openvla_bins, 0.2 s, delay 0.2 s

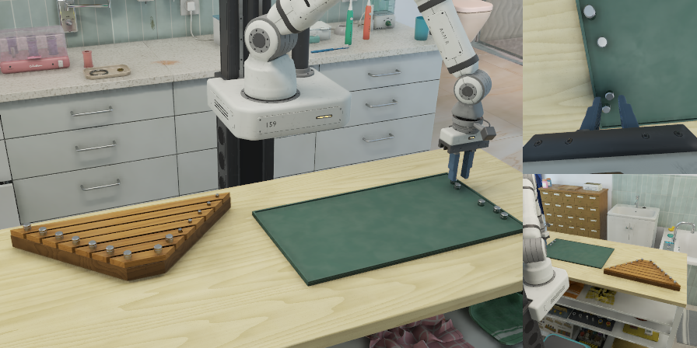R 482 0 1563, 0 89 45, -94 16 -32, 26. Base. Camera 746, 1 -89 -45

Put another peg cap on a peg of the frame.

128 133 130 128 128 128 61 128 128 128
